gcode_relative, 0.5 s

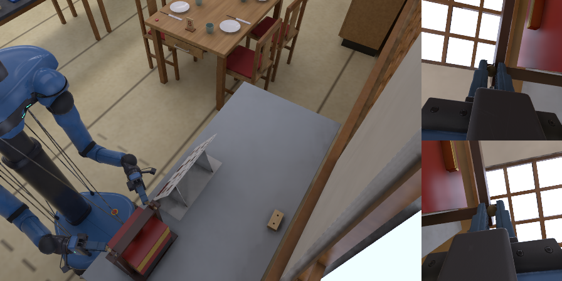R 564 -119 301, 87 49 1, -1 0 100, 16. L 573 125 301, 86 -50 0, 0 0 -100, 16. Base. Camera 1114 -180 1531, -31 48 -82, 84 54 0

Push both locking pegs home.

T1 G91 G1 X0.0 Y0.0 Z0.0 A0.0 B0.0 C0.0 S0.1
T2 G91 G1 X2.3 Y-0.1 Z-0.1 A0.0 B0.0 C0.0 S0.0
